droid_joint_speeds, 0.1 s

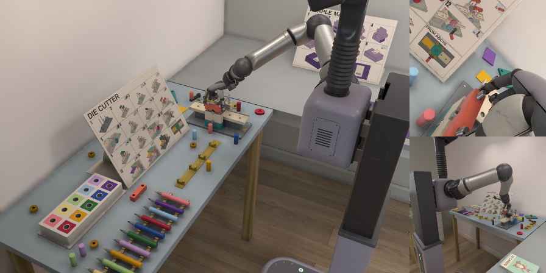R joints 129 57 30 111 -113 -30 69, 526 -201 107, 0 16 -99, 100 0 0, 47, tips 13 -3 105, 13 76 105, 5 38 53, -8 36 47. Torso joints 764. Base. Camera -120 1081 1007, 38 -71 -59, -88 -47 0

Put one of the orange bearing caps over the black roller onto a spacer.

[-0.08, -0.01, 0.00, -0.05, -0.07, 0.06, 0.03, 0.60, 0.000, 0.000, 0.000, 0.000, 0.000, 0.000, 0.000, 0.000, 0.000, 0.000, 0.000, 0.000, 0.000, 0.000, 0.000, 0.00]
